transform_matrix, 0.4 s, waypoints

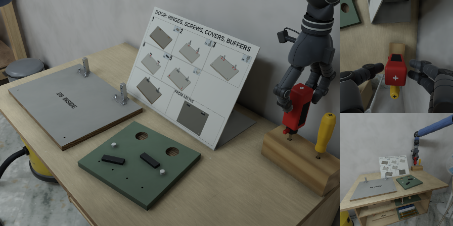R 683 -639 188, 0 -1 -100, 82 -57 0, 60, tips 0 -42 167, 15 40 169, -15 40 169. Base. Camera -70 -588 662, 76 28 -59, 33 -94 -1
matrix: 0.571 0.821 -0.005 0.683 0.821 -0.571 -0.008 -0.639 -0.009 0.001 -1.000 0.188; gripper: 0.060; thumb: 0.000 -0.042 0.167; index: 0.015 0.040 0.169; middle: -0.015 0.040 0.169
base: 0.000 0.000 0.000

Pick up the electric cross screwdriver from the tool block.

matrix: 0.571 0.821 0.001 0.682 0.821 -0.571 -0.007 -0.639 -0.005 0.005 -1.000 0.138; thumb: 0.000 -0.041 0.167; index: 0.015 0.041 0.169; middle: -0.015 0.041 0.169
